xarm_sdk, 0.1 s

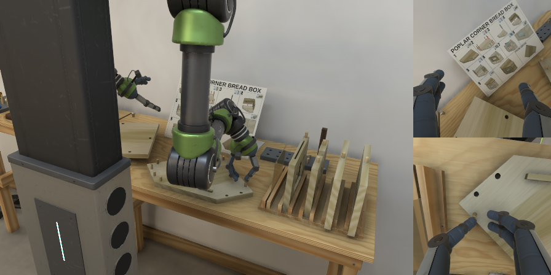R 377 -237 45, 0 -1 -100, -21 98 -1, 19, tips 0 -19 146, 12 17 146, -12 17 146. L 502 206 232, 86 -33 -40, -51 -67 -54, 126, tips 0 75 145, 12 -74 147, -12 -74 147. Base. Camera -595 -558 654, 82 39 -42, 44 -90 2
right.set_servo_cartesian([376.8, -236.9, 44.7, -179.5, 0.1, -168.0])
right.set_gripper_position(126)
right.move_thumb(0.0, -18.8, 146.4)
right.move_index(11.5, 17.1, 146.5)
right.move_middle(-11.5, 16.7, 146.3)
left.set_servo_cartesian([501.6, 205.7, 231.7, -126.3, -48.0, -82.2])
left.set_gripper_position(850)
left.move_thumb(0.0, 75.2, 145.4)
left.move_index(11.5, -74.1, 146.5)
left.move_middle(-11.5, -74.1, 146.5)
base.move(0.0, 0.0, 0.0)

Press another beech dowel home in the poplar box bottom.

right.set_servo_cartesian([376.7, -237.0, 61.1, -180.0, 0.1, -168.0])
right.set_gripper_position(122)
right.move_thumb(0.0, -18.5, 146.5)
right.move_index(11.5, 17.4, 146.4)
right.move_middle(-11.5, 16.9, 146.3)
left.set_servo_cartesian([501.1, 205.8, 232.5, -126.2, -48.0, -82.3])
base.move(-0.1, 0.1, 0.0)
